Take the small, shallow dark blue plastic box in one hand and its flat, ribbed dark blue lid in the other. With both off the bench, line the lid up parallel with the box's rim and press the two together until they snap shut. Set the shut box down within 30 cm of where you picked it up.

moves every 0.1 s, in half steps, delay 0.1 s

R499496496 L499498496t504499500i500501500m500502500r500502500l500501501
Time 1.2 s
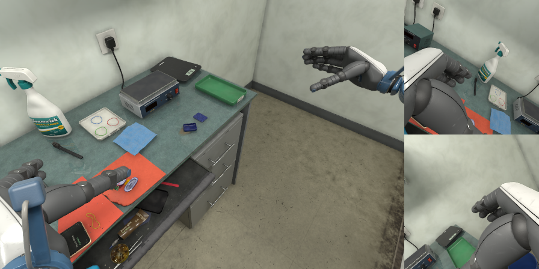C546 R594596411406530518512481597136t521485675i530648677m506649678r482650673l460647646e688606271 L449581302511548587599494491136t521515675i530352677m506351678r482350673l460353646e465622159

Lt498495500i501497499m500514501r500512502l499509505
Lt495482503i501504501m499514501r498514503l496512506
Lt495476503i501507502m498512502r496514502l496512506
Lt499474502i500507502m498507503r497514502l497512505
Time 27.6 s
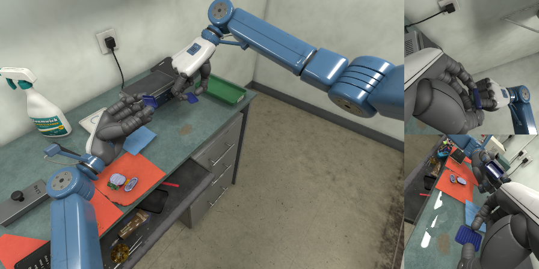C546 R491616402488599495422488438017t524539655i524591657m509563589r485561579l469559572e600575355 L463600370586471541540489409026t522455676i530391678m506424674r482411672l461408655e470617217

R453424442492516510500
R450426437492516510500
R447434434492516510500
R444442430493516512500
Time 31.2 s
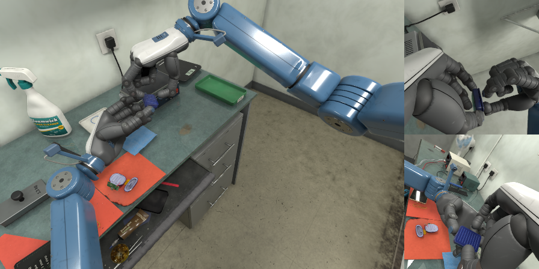C546 R466596373477595480412470462021t524536655i524595657m509562594r486559582l469557574e593583349 L463600370586471541540489409026t521456676i530392678m506425674r482412672l461408655e470617217

Rm500501506r500500506l501500503
Rm500501504r500500503l501500502 Lt506475492
R499496498m500500503r500500503l501500502
Rr500500503l501500502
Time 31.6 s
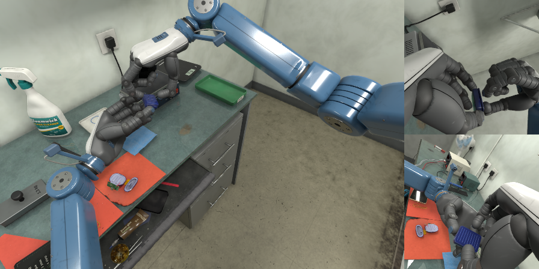C546 R465596373477595479412470462021t524537655i524596657m509562604r486558590l469556580e593583349 L463600370586471541540489409026t521456676i530392678m506425674r482412672l461408655e470617217

R499498498l500500503
hold
Rl500500503
hold
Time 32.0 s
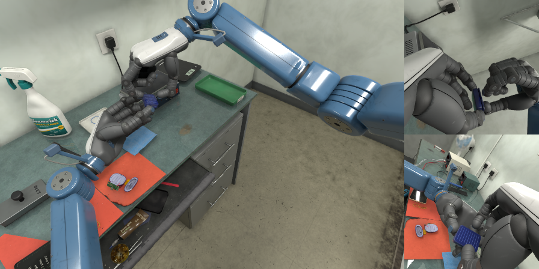C546 R465596373477595479412470462021t524537655i524596657m509562605r486557593l469555584e593583349 L463600370586471541540489409026t522456676i530392678m506425674r482412672l461408655e470617217

R501496498501500502500t500504500i500496500l501500501
R503496497502500501500t501507500i501493500
R503496497505500503500t500510500i501490500
R503496495t500509500i501494500
R505496497503502503500t500507500i501494500
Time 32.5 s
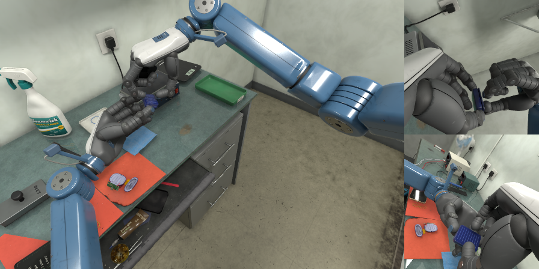C546 R466596373475595481413470461009t524545655i525589657m509562605r486558593l470556585e595584348 L463600370586471541540489409026t522456676i530392678m506425674r482412672l461408655e470617217

R505496497503502503500t500495499i500498499
Rt501497498i501495498m500500498r500500498l500500498
R499498496502500499500t500498500i500498500m500501500r500499500l501500500 L501494498
R497502497t500505500m500500501r500500501 L501492498
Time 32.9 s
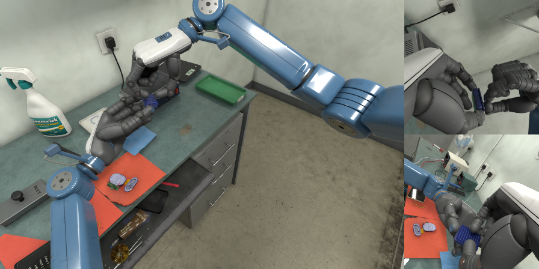C546 R466596373473595483413469462007t524544654i525585656m509561605r486557593l470556584e596585348 L463600370586471541540489409026t522456676i530392678m506425674r482412672l461408655e470617217

R497504497t500502500i500499500m500500501r500500501l500500501 L501492498
R499506496t500504499i500496498m500500497r500501498l500500498 L501490498
R498508494t501505498i501494497m500499495r500500496l501500496 L504486499
R498510494r500500496l501501496 L504484499
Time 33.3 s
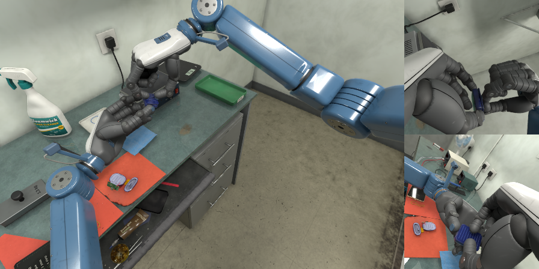C546 R466597373474595483413469462003t525548654i526583656m509562604r486557593l470555584e596585348 L464599370586471541540489409026t521456676i530392678m506425674r482412672l461408655e470617217

R497514495i500498500m500500495r500500496l501501496 L504482499
R495518495m500500495r500500496l501501496 L506480498
R495522495t499499502i499503503r500501496 L508476500
R497524495i499505504m500500496r500501496l500501497 L511472501t505471490i500522496
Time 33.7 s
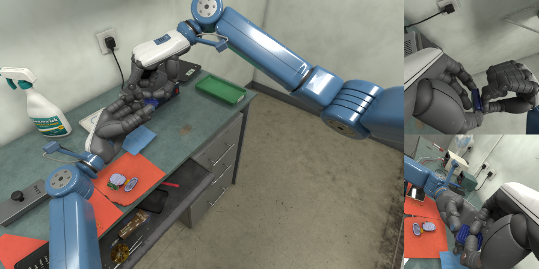C546 R465597373473595483413469462000t526554651i527576651m509561598r486557588l470557579e596585348 L464598370586472542540488409026t519456676i529392678m506425674r482412672l461408655e470617216

R496528493t499497503m500501497r500501497l500501497 L513468501
Rt499496503i498507505m500502499r499502498l500501499 L513468501
R495528491t499495504m500501502r499501501l500500502
Rm500500504r500500503l500499503
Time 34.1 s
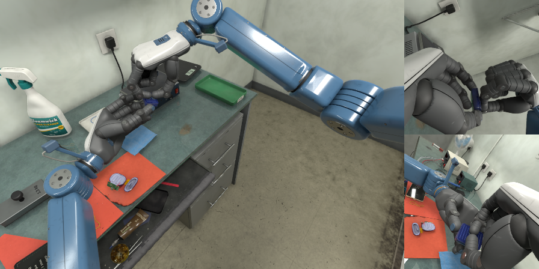C546 R465598373473595483413468462000t525555650i527576651m509562594r486558584l470558575e595585347 L464598370586473542541487409025t518454675i529390678m505424674r482412672l461408655e469617215

Rm500500505r500499504l501499504
Ri498507506m499500505r500499504l501499503
R498522492t499493505i498509506 L511474501
R502512493t499489505i497515506m500500503r500500503l500500502 L509484502
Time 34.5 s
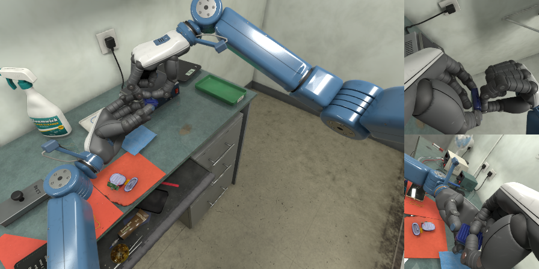C546 R465598373473595483413468462000t525555650i527576651m509562599r486558588l470557580e595585347 L464598370586473543541487409025t518454675i529390678m505423674r482412672l461408655e469617215

R505504495t499483503i497520505m500500503r500500503l500500502 L504494501
R503496495t498479504i497520505m500500503r500500503l500500502 L502500499
R503492497t499481503i497520503m500500503r500500503l500500502 L501504498
R501490498t499488502i498515502m500500503r500499502l500500502 L501506498
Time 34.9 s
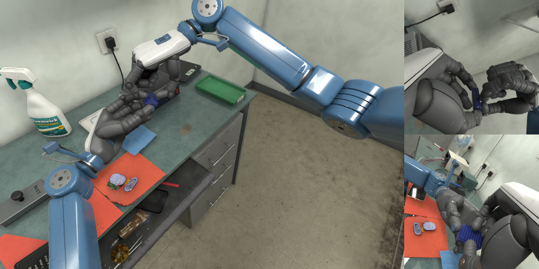C546 R466597373474595483413469462015t524541653i525592655m509562603r486558592l469556582e596585348 L464598370586471541540489409025t518454675i530390678m506424675r482412672l461408655e470617217

R501490498t500496500l501499502 L499506496
R501490498t500501500i500499500 L497504497
R501492498i500496500 L499502496
Ri500495500
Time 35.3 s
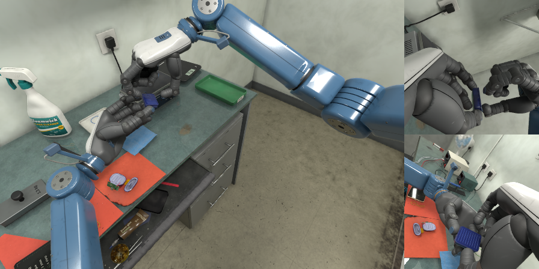C546 R466596374474595484413469461032t523531655i523606657m509562606r486557594l470556584e596584348 L463599370586471541540489409024t518454675i531390678m506425674r482412672l461408655e471617217

hold
Ri500499500
hold
R499500496507502504500
R495504495521504507500
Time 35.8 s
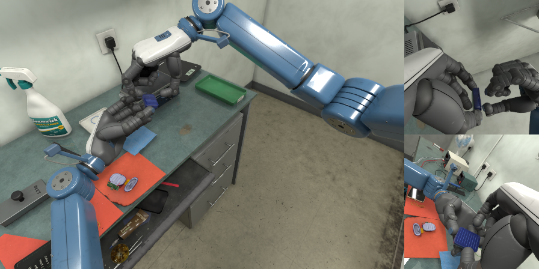C546 R466595374473595484413469461028t523532655i523601657m509562606r486557594l470555584e597585348 L463600370586471541540489409024t518454675i531390678m506425674r482412672l461408655e471617217

R494510493530506511500e529518492
R494514491534508511500
R497518490535508513500
R497514488535508513500
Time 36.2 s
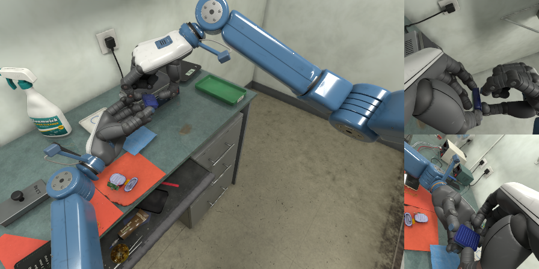C546 R465598374467594503413471460028t523532655i523601657m509562606r486557594l470555584e602588347 L463600370586471541540489409024t518454675i531390678m506425674r482412672l461408655e471617217

R499508490525506510500
R500502494512502505500
hold
hold
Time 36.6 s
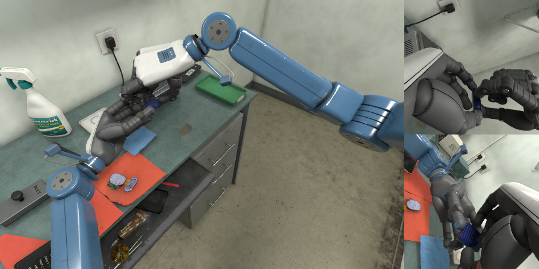C546 R464600374461590521414472458028t523532655i523601657m509562606r486557594l470555584e608593343 L464600370586471541540489409024t518454675i531390678m506425674r482412672l461408655e471617217

R499498496
hold
Rt500504500i500499500
Rt501507500i501495500
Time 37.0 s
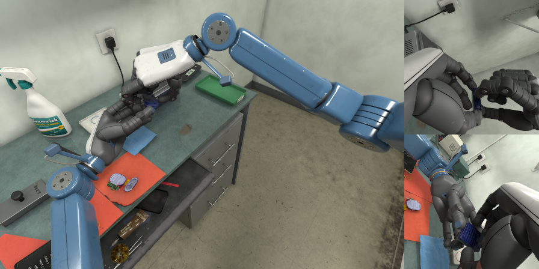C546 R464600374461590521414472458028t523532655i523601657m509562606r486557594l470555584e608593343 L464600370586471541540489409024t518454675i531390678m506425674r482412672l461408655e471617217

Rt501507500
Ri501495500
Rt500498500i501495500
Ri500495500
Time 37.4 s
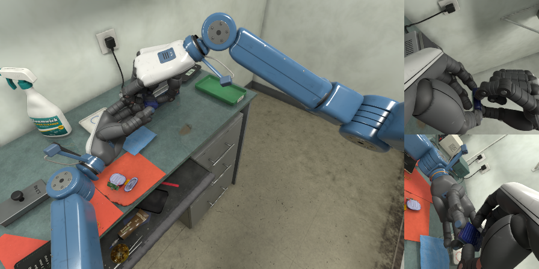C546 R464600374461590521414472458019t524538655i524595657m509562606r486557594l470555584e608593343 L463600370586471541540489409024t519454675i531390678m506425674r482412672l461408655e471617217

Ri500495500
Rt500502499i500499499m500500499
Rt500505498i500497498m500500496r500501497l500500497
Rt500508498i501495497m500499495r500500496l501500496
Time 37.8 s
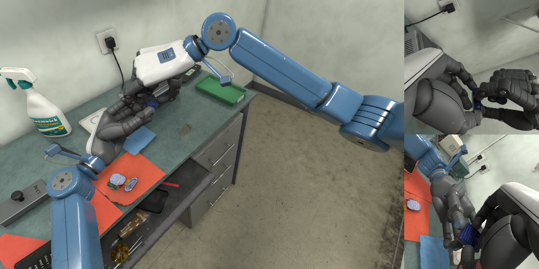C546 R464600374461590521414472458019t524537654i524593656m509562604r486557593l470555584e608593343 L464600370586471541540489409024t519454675i531390678m506425674r482412672l461408655e471617217

Ri501494497m500500495r500500496l501501496
Rt501508499i501493498m500500495r500500496l501501496
Rt501507498m500500495r500500496l501501496
Ri501493498m500500496r500500496
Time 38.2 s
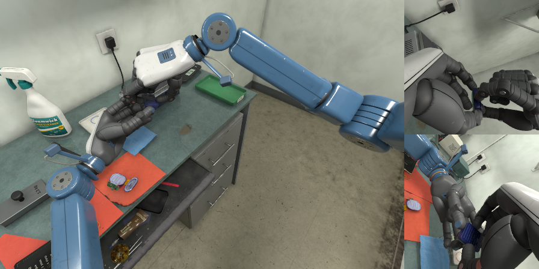C546 R464600374461590521414472458017t524538655i524592656m509562598r486557588l470556579e608593343 L463600370586471541540489409024t519454675i531390678m506425674r482412672l461408655e471617217

Rm500500496r500501496l500501497
Rm500500496r500501496l500501497 Lt504480493i498518497
L499498496t501493498i499506499
Rm500501496r499501497l500501497 L499500496t500501500i500499500
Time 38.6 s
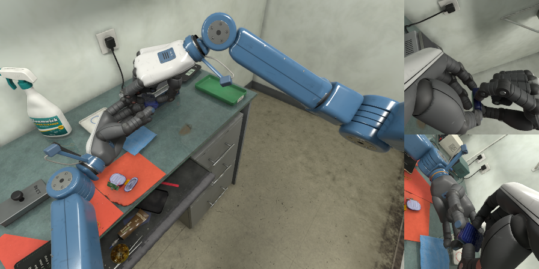C546 R464600374461590521414472458017t524539654i524592656m509562593r486558583l470558575e608593343 L463600370586471541540489409025t519454675i530390678m506425674r482412672l461408655e471617217

Lm500499500r500499500l500499500
L499500498t500501500m500498500r500498500l500498500
R501494498m500502499r500502498l500501499 L499500498i500499500
R504492499 L497502497t500502500i500497500m500496500r500496500l500496500
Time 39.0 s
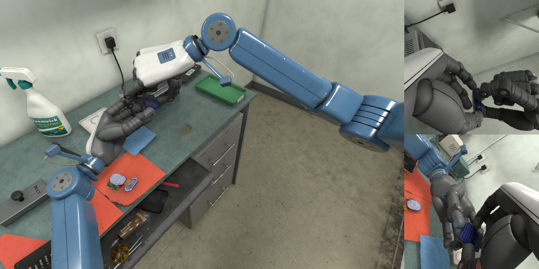C546 R464600374461590521414472458017t524539654i524592656m509563590r486558581l469559573e608593343 L463600370586471541540489409029t519456676i531388678m506424674r482411672l461407655e471617217

R513490503502498499500 L490504492t501509500i500493499m500490501r500491500l500491500
R525494510501496498500r499502499 L482504488t502515501i499492500m500484503r500487500l500487500
R538502525501492496500 L471506485t502516501i499491500m500479503r500486500l500486500
R548510539502490493500 L462506481t502514501i499491500m500477502r500486500l500488500
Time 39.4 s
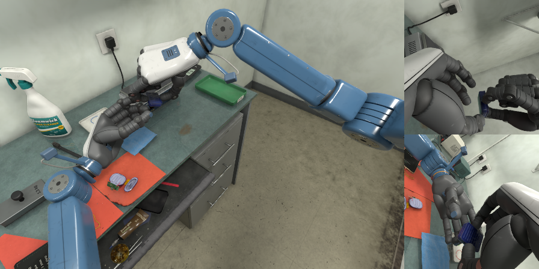C546 R468599376461590521414473456018t524539654i524592656m509564589r486561580l469559572e610592344 L461602368586471541540489409050t520467676i530380678m506411676r482400672l461396655e470617217

R553524552502488491500 L450500476t501512500i500490500m500479501r500487500l500488500
R557536559501486489500 L442490470t501511500i500489500m500482500r500488500l501492500
R559548565503484487500 L435476466t500511500i500489500m500486500r500489500l501490500
R558556567503482487500 L435466466t500512500i500489500m500488500r500489500l500490500e454480490
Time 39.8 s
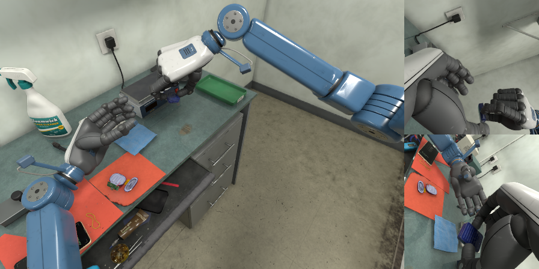C546 R479606388465592519418479447018t524539654i524592656m509564589r485561579l469560572e616588347 L449601363586471541540489409084t521482677i530367678m506385678r482383672l461382655e466615215

R553562566503482487500 L445460471t500512500i500494501m500489500r500489500l500490499
R548568564503484487500 L456464477t500512500i500495500m500489500r500489500l500491498
R545574558505484486500 L470470481t500509500i500494499m500491500r500492500l500493497
R541580553505484486500 L480476487r500495500
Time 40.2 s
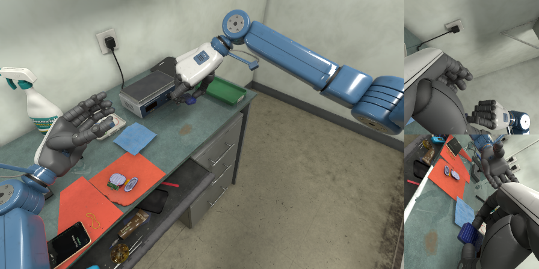C546 R491621402470594516424487436018t524539654i524592656m509564589r485561579l469560572e616584350 L438594358586471541540489409111t521497677i530358679m506371678r482369673l461370654e458613212

R533580545505484488500 L489486491i500497499
R524574535503486489500 L497494495i500501500
R519566524503490489500 Ll500501501
R512558515506490490500 Li500502500
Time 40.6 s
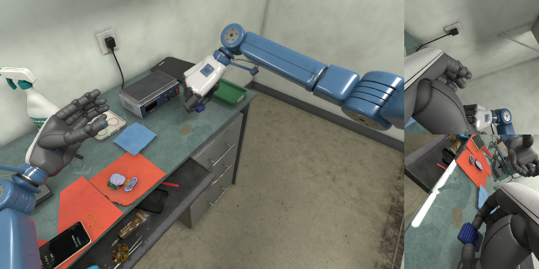C546 R498639412476596514432494427018t524539654i524592656m509564589r485561579l469560572e609582352 L436592357586471541540489409118t521500677i530354678m506367678r482366673l461365652e456612210

R508550508504492493500 Ll501500500
R503542503502494493500 Li500503500l500499500
R501530502503496495500
R500520500503496497500 Li500503500
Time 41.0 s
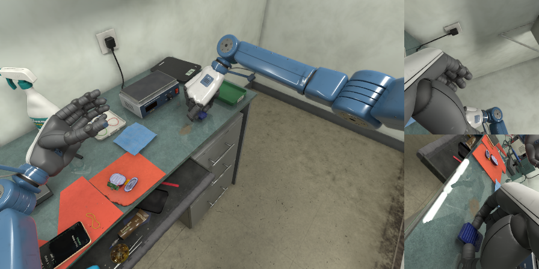C546 R499650414479597514436498423018t524539654i524592656m509564589r485561579l469560572e603581352 L436592357586471541540489409117t521500677i530357678m506367678r482366673l461365652e456612211

R501510498
R501502496 Li500503500
hold
Li500503500
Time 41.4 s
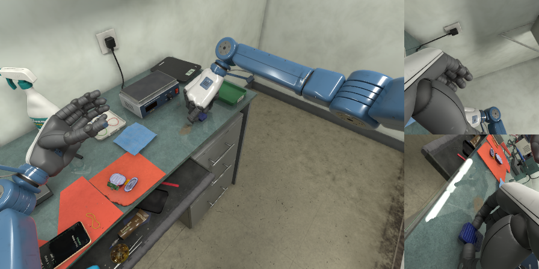C546 R499652414480597515437499422018t524539654i524592656m509564589r485561579l469560572e601581352 L436592357586471541540489409115t521500677i530361678m506367678r482366673l461367653e456612211

Rt501505499i501495498
Rt500502500i500498500 Li500503500
Rt500499500i500501500
Li500503500
Rt500499500i500501500
Rt500499500i500501500 Li500502500
Rt500497500i500503500
Rt500493502i499508500m500499505r500498503l501498503
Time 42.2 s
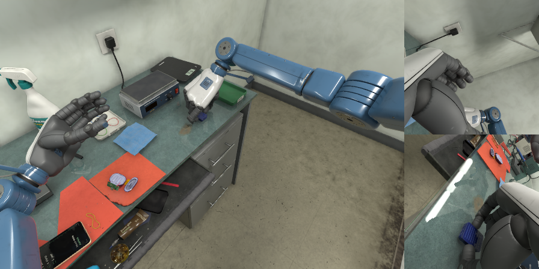C546 R499652414480597515437499422021t523536654i524594656m509564589r485561579l469560572e601581352 L436592357586471541540489409112t521500677i530366678m506367678r482366673l461367653e456612211

Rt500494500i499508500m500498510r500499505l500498505
Rt500498501i499508501m500497511r500497510l501497508
Rt500501500m500499510r501498508l500498507
Ri499503501r500500505l500500504
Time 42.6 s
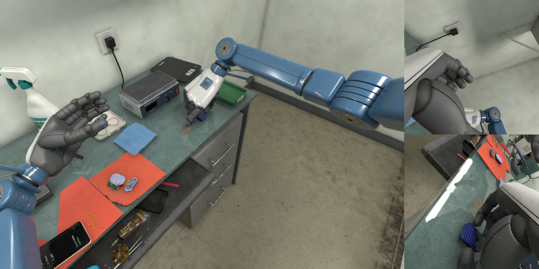C546 R499652414480597515437499422029t523532655i523602656m509561601r486558589l469556580e601581351 L436592357586471541540489409112t521500677i530367678m506367678r482366673l461367653e456612211

Rm500500504r500500503l501500502
Rt500501500i499501501r500500503l501500502
Rl501499503
R499496498t500499501i500501502r500499502
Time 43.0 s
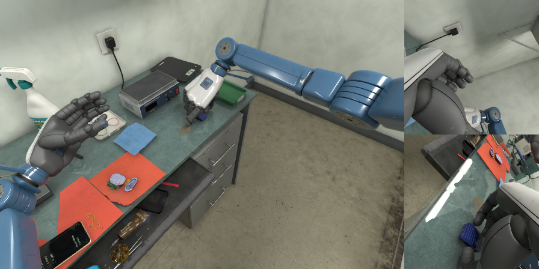C546 R499652414480597515437499422028t523533655i523603656m509561605r486558592l469556583e601581351 L436592357586471541540489409112t521500677i530367678m506367678r482366673l461367653e456612211

R499490498t495495507i498503506
R501480498t497492513i497510515
R501466498t498491517i498514521
R502456499t501491515i500507517
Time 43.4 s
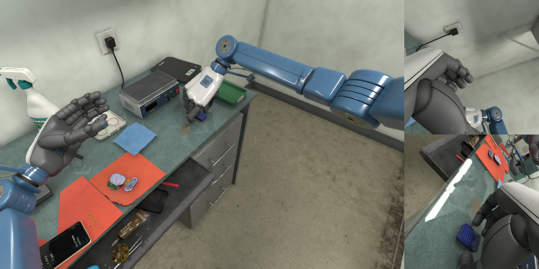C546 R499649414480597515437499422037t520526665i521608667m509561605r486557593l469555584e601581352 L436592357586471541540489409112t521500677i530367678m506367678r482366673l461367653e456612211

R505448503t503491509i503499508
R510436508t502494504i501500501
R517428516t504496501i500503499
R523426525t502498500
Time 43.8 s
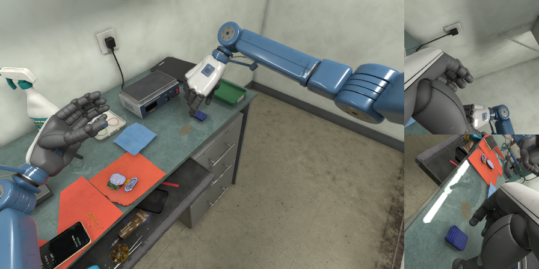C546 R501638416480597516437500422050t522517677i522614680m509561605r486557593l469555584e604578354 L436592357586471541540489409112t521500677i530367678m506367678r482366673l461367653e456612211

R526440526t499499500
R523462523i500501499
R511482511
R502492501
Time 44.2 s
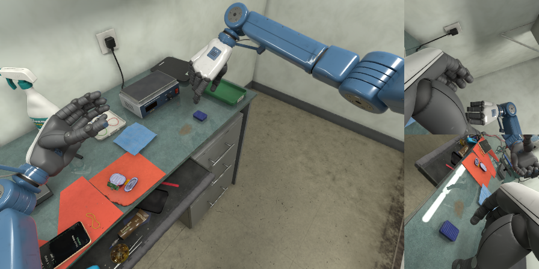C546 R505627422480597515437499422053t522515677i522617678m509561605r486557593l469555584e606573357 L437592357586471541540489409112t521500677i530367678m506367678r482366673l461367653e456612211

hold
R499496496
hold
hold
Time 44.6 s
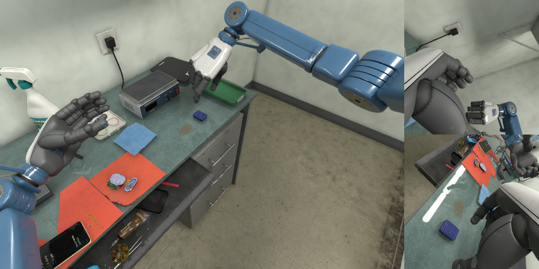C546 R505627422480597515437499422053t522515677i522618678m509561605r486557593l469555584e606572357 L436592357586471541540489409112t521500677i530367678m506367678r482366673l461367653e456612211

hold
hold
hold
hold
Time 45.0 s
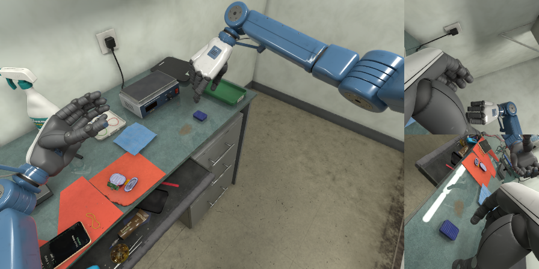C546 R506627422480597515437499422053t522515677i522618678m509561605r486557593l469555584e606572357 L436592357586471541540489409112t521500677i530367678m506367678r482366673l461367653e456612211

hold
hold
hold
hold
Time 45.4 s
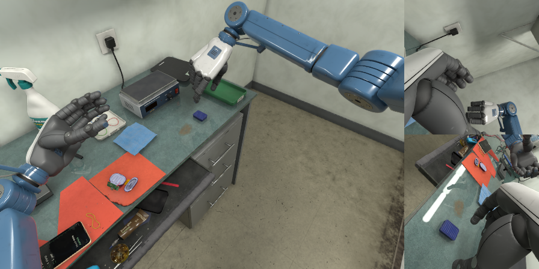C546 R506627422480597515437499422053t522515677i522618678m509561605r486557593l469555584e606572357 L436592357586471541540489409112t521500677i530367678m506367678r482366673l461367653e456612211

done
